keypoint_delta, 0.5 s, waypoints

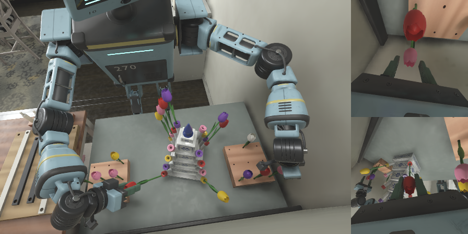R -170 633 108, 54 75 39, -83 41 38, 27. L 409 671 175, 45 89 -3, 5 0 100, 52. Base. Camera 853, -3 85 53, 100 3 0

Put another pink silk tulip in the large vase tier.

R521531519498501500506497496 L501526500498500474501500526 B500500500
